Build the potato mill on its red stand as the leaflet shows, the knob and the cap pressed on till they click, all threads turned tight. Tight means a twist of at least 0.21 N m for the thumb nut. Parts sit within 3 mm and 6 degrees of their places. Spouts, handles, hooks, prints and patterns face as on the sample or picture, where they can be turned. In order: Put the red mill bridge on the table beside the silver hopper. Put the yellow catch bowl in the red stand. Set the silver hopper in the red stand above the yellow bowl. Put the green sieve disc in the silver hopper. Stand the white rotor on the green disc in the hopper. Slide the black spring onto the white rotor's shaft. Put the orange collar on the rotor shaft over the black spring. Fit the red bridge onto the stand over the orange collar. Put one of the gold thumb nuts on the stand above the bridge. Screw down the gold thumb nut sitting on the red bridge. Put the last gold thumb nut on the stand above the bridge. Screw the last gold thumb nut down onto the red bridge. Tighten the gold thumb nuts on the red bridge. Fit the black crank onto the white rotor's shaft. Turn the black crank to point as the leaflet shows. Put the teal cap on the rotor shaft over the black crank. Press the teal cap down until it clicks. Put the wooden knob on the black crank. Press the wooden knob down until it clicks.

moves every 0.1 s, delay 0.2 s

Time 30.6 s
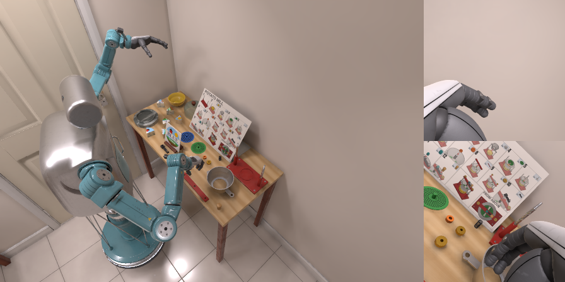C549 R479758427498600500573501568040t516520624i524575625m507575625e454730340 L433651538579534449446501416096t515512623i524395624m506394625e342697553

B534481498
B540477497
B540477497
B532481498
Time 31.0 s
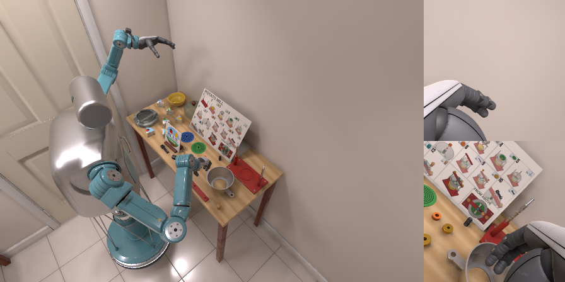C549 R491758425498600500573501568040t516520624i524575625m507575625e464730339 L446651537579534449445501416096t515512623i524395624m506394625e352697553

B518489499
hold
hold
hold
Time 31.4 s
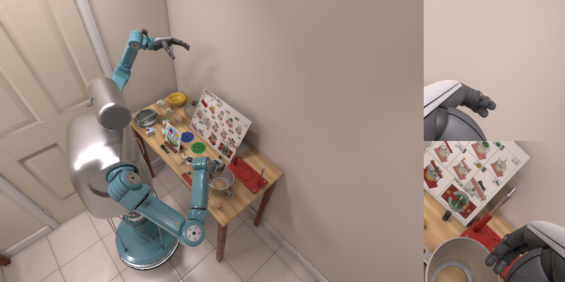C549 R506758423497600501574502568040t516520624i524575625m507575625e480730336 L461652534579534448445500417096t515512623i524395624m506394625e369697551

hold
hold
hold
hold
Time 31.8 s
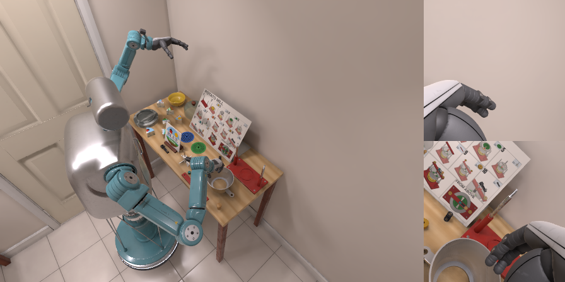C549 R504758423498600501574501568040t516520624i524575625m507575625e479730336 L460651535579534448445501417096t515512623i524395624m506394625e369697551

Le506504500
Le520510499
Le530516498
Le535517496
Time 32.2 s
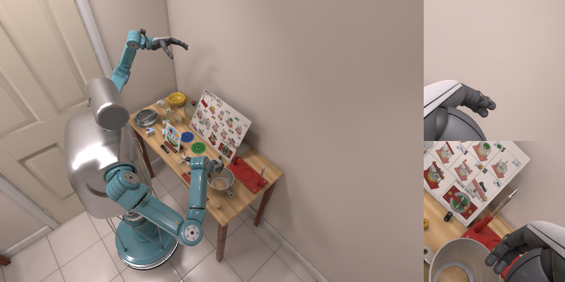C549 R504758423498600501574501568040t516520624i524575625m507575625e479730336 L459651535579534448445501416096t515512623i524395624m506394625e370697551

Le539516493
Le539513491
Le539511489
L500499500e539508487
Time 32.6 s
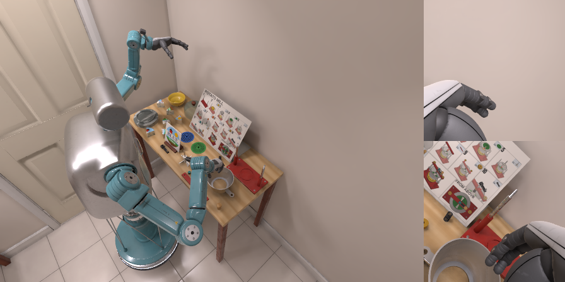C549 R504758423498600501574501568040t516520624i524575625m507575625e479730336 L459651535579533448445500417096t515512623i524395624m506394625e384705549

Le538505485
L500500500e529503487
Le514501493
hold
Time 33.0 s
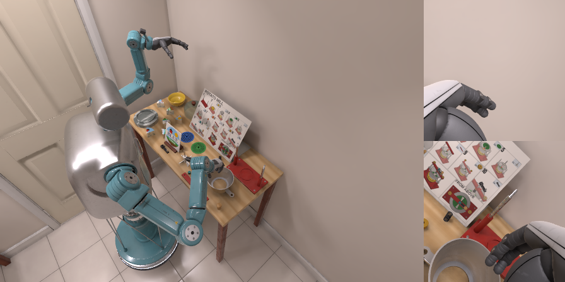C549 R504758423498600501574501568040t516520624i524575625m507575625e479730336 L459651535579533448445500417096t515512623i524395624m506394625e401708543

hold
hold
L499507503501498502500t500499500i500503501m500501500e489503505
L497515507502497504500t500494501i500510501m500507500e476507509
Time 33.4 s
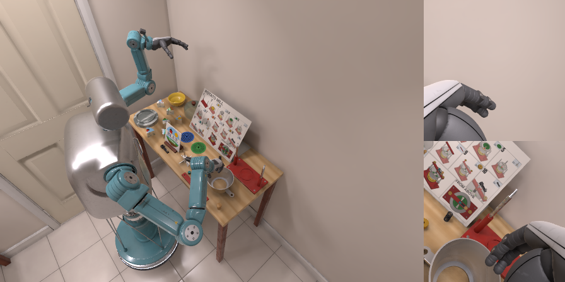C549 R504758423498600501574501568040t516520624i524575625m507575625e479729336 L459651535579534448445501417096t515512623i524395624m506394625e405709542

L495525511503495506500t500489501i500515501m500512500e465510511
L493533514505494509500t500485501i500512500m500512500e456511511
L493541517506493511500t500487500i500510500m500512500e448509510
L493544519506492512500t500488500i500511500m500512500e450509506
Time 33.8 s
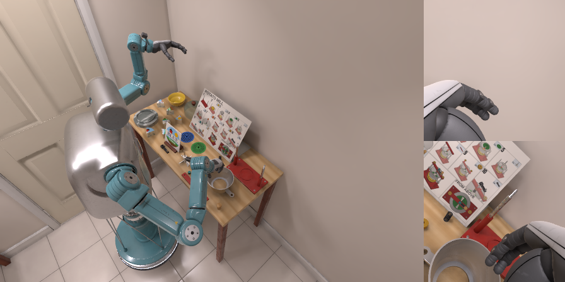C549 R504758423498600501574501568040t516520624i524575625m507575625e479730336 L458660539579541454450500413084t515504624i524407626m506403625e396711545

L492546520506492512500t500487500i500512500m500512500
L492545520506492512500t500487500i500511500m500512500
L493546520507491513500t500489500i500505500m500512500
L493546520507491513500t500497500i500505500m500505500
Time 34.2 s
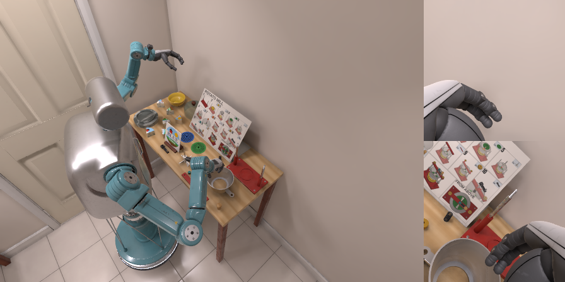C549 R504758423498600501574501568040t516520624i524575625m507575625e479729336 L454680547575558468460500408055t515488624i524420626m506417625e376716547

L492545520506492512500t500498500i500504500m500505500
L492545520506492512500t500497500
L493546520507491512500t500490499i499505499m500506499
L493546520507491513500t500499500i500501500m500501500
